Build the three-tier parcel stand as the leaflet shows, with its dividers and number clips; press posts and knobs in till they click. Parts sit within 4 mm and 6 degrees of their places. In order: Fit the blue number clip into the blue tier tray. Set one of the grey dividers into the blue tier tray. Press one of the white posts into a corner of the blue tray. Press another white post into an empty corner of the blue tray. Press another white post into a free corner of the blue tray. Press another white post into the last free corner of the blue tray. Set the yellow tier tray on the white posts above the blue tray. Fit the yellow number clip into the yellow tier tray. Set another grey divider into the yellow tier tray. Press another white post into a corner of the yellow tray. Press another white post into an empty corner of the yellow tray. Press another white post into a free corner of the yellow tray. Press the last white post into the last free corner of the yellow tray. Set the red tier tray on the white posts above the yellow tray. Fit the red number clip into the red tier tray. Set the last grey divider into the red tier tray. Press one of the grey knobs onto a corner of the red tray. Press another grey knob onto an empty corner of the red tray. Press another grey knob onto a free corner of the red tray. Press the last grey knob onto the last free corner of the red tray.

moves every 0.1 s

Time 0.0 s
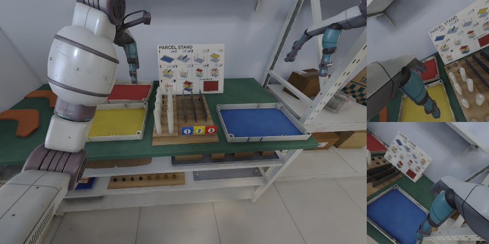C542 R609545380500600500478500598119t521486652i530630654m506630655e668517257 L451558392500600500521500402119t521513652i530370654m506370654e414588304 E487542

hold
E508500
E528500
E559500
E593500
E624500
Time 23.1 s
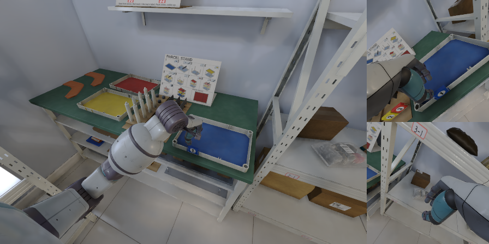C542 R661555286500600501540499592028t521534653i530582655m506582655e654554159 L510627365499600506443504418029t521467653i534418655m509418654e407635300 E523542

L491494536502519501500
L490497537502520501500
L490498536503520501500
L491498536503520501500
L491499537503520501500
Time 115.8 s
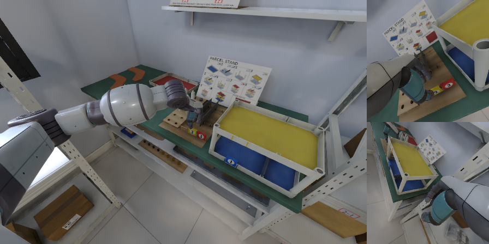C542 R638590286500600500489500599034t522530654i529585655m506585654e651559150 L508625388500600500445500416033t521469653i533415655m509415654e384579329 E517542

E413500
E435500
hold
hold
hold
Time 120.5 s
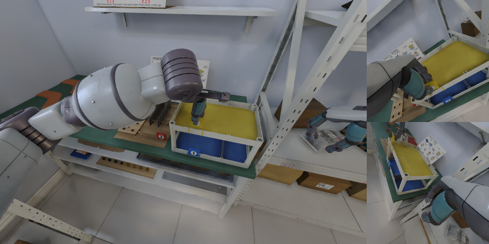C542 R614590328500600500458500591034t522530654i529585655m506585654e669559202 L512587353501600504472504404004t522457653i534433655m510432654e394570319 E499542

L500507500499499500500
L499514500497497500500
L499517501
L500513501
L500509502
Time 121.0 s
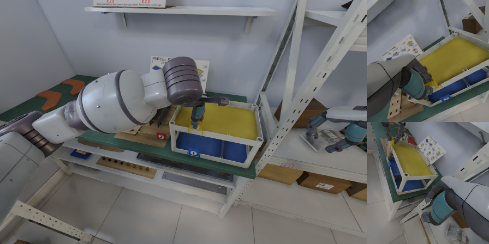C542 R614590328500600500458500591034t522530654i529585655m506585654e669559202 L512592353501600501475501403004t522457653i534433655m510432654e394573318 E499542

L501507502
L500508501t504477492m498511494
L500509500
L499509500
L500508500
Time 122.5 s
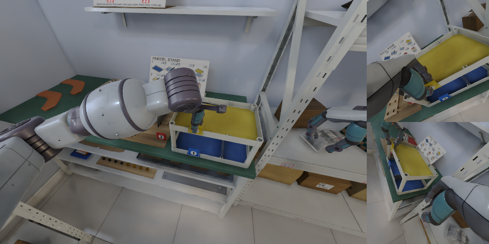C542 R614590328500600500458500591034t522530654i529585655m506585654e669559202 L512598354501600501475502403008t522460653i535432655m509430655e394576317 E499542

Li500499500m500499500
Lt500504500i500494500m500495500
Lt500508500i499488500m500490500
Lt500509500i499488499m500489500
Lt500505500m500493500
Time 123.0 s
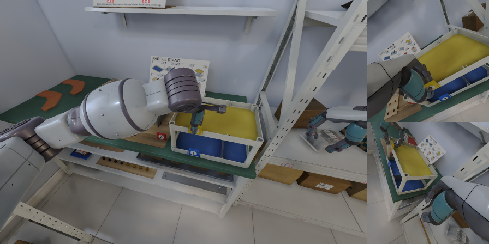C542 R614590328500600500458500591034t522530654i529585655m506585654e669559202 L512598354501600501475502403025t521467653i534421655m509421654e394576317 E499542

Lt500501500i500497500
Lt500498500
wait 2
L500499500
hold
L500493500e500493503
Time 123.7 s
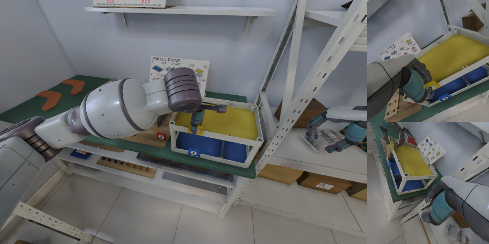C542 R614590328500600500458500591034t522530654i529585655m506585654e669559202 L512597354501600501475502403028t521466653i534418655m509418654e394576317 E499542

L500483500
L497476505500503500500
L492478515501509501500
L486484524502514501500
L483491530502517501500
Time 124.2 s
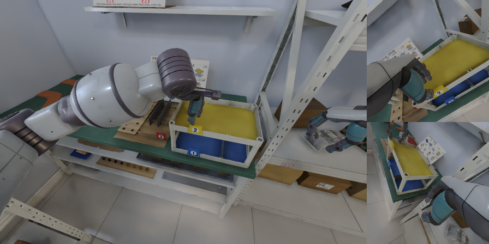C542 R614589327500600500458500591034t522530654i529585655m506585654e669559202 L509588359500600503464503407028t521466653i534418655m509418654e390570317 E499542

L482497532502518501500
L481500534503519502500e479494489
L481502534503520501500e481494489
L481503534503520501500
L481504533502519501500
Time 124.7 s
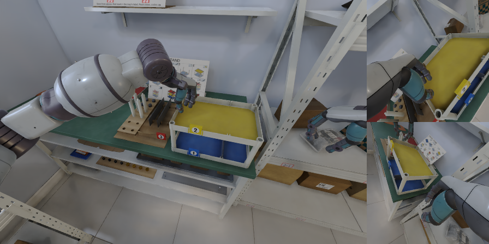C542 R614590327500600500458500591034t522530654i529585655m506585654e669559202 L501588376499600507436504424028t521466653i534418655m509418654e381567312 E499542

L481504533502519501500
L482503533503519501500
L482503534503519501500
L482503533503519502500
L482503533503520502500
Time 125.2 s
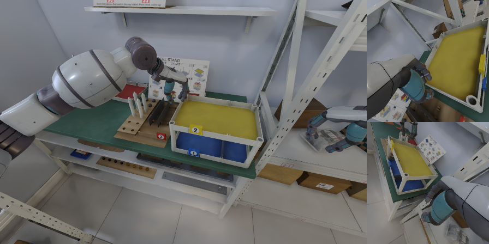C542 R614590327500600500458500591034t522530654i529585655m506585654e669559202 L492590393499599511414505449028t521466653i534418655m509418654e380567312 E499542

L482505532503520502500
L482509533502519501500
L481516533502518502500e514501509
L481526533503518502500e516504509
L483534532503519502500
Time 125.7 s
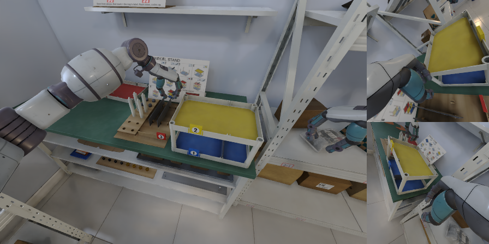C542 R614589327500600500458500591034t522530654i529585655m506585654e669559202 L483596409501599515402504480028t521466653i534418655m509418654e386567315 E499542

L482539533503519502500
L482541533503519502500
L482542533503519502500
L484538530503518503500
L486532526503515503500
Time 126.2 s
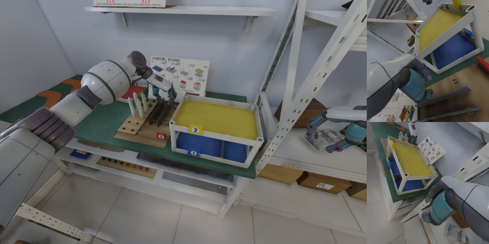C542 R614590327500600500458500591034t522530654i529585655m506585654e669559202 L475614424505598518401503510028t521466653i534418655m509418654e402572322 E499542

L490523519502511502500
L493517513502508502500
L496510508
L497504504501502502500
hold
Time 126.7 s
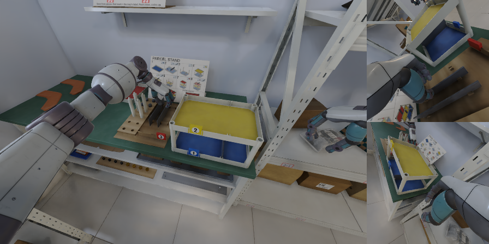C542 R614590327500600500458500591034t522530654i529585655m506585654e669559202 L471624432506598520403501526028t521466653i534418655m509418654e413570326 E499542

hold
hold
hold
L502506500t500498500i500503500m500503500
L503512500500500499500t500496500i500505500m500505500
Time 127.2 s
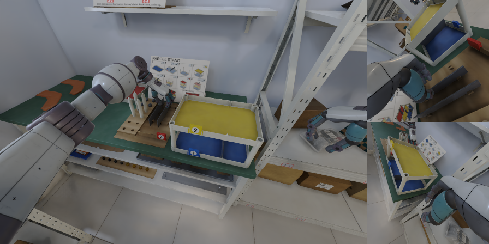C542 R614590327500600500458500591034t522530654i529585655m506585654e669559202 L471624432505598520403500526027t521466653i534419655m509419654e413570326 E499542

L503520500i500505500
L501522500t500497500i500505500m500505500e504506500
L500521500t500497500i500505500m500505500
L500514500i500505500m500505500
Lt500497500i500505500m500505500
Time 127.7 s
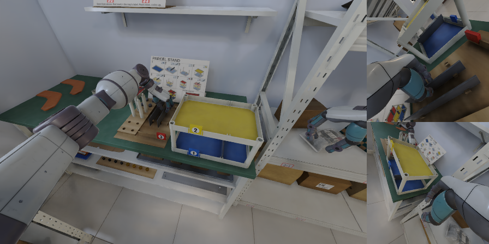C542 R614590327500600500458500591034t522530654i529585655m506585654e669559202 L471634432506598520403501526013t522461653i534427655m509427654e415574326 E499542

Lt500497500i500505500m500505500
L500499500t500497501i500506500m500505500
Lt499497501i500506500m500505500
Lt499496500m500504500
Lt500494500
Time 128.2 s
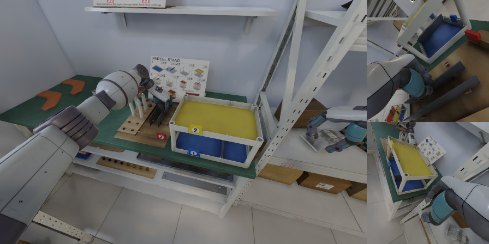C542 R614590328500600500458500591034t522530654i529585655m506585654e669559202 L472634432506598520403501526002t521457654i534435655m509434655e415574326 E499542

L500496500t501493498i499504499m500502499
L500490500t502483494i498509496m499507496
L500479500t503474489i496514494m498513493
L502469498t503472488i496515493m498513492
L511459492t503472489m498514493
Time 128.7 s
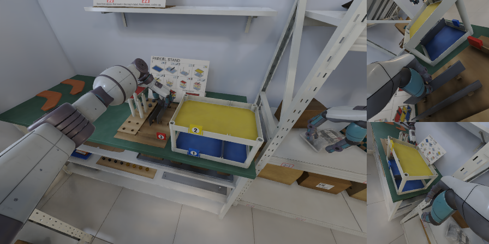C542 R614590327500600500458500591034t522530654i529585655m506585654e669559202 L472625431506598520403500526000t521454653i534436655m508435654e413571326 E499542

L521454485i496515494e484488498
L527450481500501499500e484487499
L529449480e488486500
L528451480e492487500
L529450480500500499500e496485501
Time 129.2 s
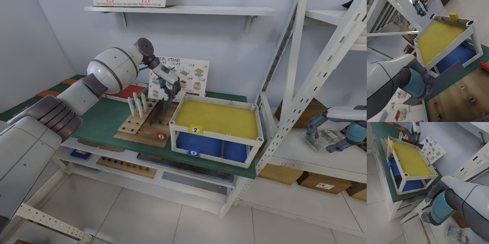C542 R614589327500600500458500591034t522530654i529585655m506585654e669559202 L485600422506598521404501526000t521454653i533436655m506436654e407565325 E499542

L529450480e498484502
L530452479500501498500e500484503
R500500500 L535464475e502490503
L541477471500501498500e503497502
L547491468
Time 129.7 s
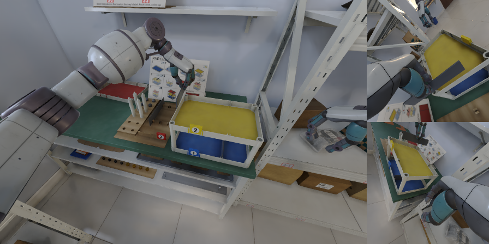C542 R614589328500600500458500591034t522530654i529585655m506585654e669559202 L503582409508597521404502527000t521454653i533436655m506436654e407559327 E499542

L549498467500500498500
L550501465500501498500
L550502465500501498500e511508502
L550502465e514505503
L549502465500501498500i497516493e515505503
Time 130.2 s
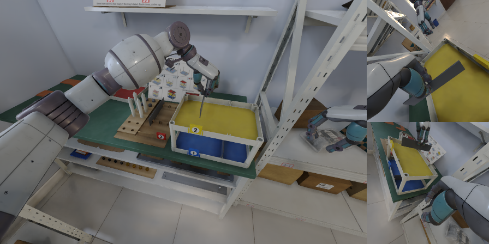C542 R614589328500600500458500591034t522530654i529585655m506585654e669559202 L528582392510597522404504528000t521454653i533436655m506436654e412563328 E499542

L550501465
L548502467501500498500
L543501470
L535501475
L525501482500501499500
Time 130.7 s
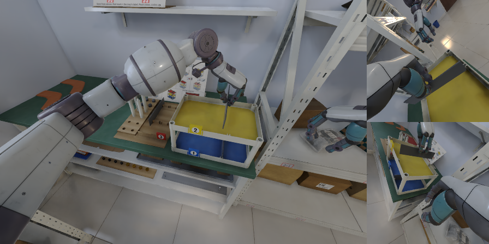C542 R613589328500600500458500591034t522530654i529585655m506585654e669559202 L549583377512597523404505528000t521454653i535437655m506436654e421565330 E499542

L516501489
L508500495
L503500498
L500500500500500499500
hold
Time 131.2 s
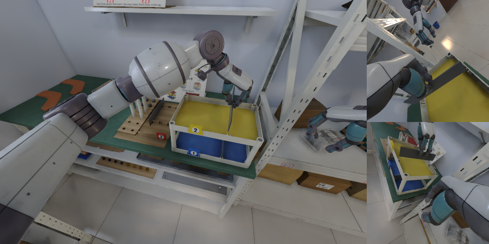C542 R614589328500600500458500591034t522530654i529585655m506585654e669559202 L552583374513597523404506529000t521454653i535437655m506436654e424566330 E499542

hold
L501503500498499500500
L502506500496499499500e501501500
L502510500
L500510500
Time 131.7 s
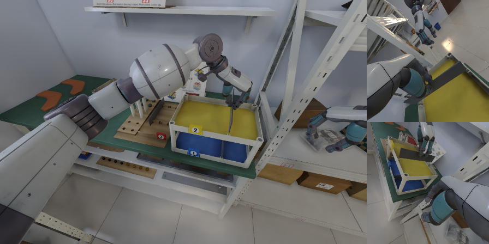C542 R614589328500600500458500591034t522530654i529585655m506585654e669559202 L553585374514597519404508528000t521454653i535437655m506436654e424566330 E499542

L499510499500499500500
L499508499
L498506498500499500500t502472488i494516492m501514492
L498504498499499500500
L500503498499500500500
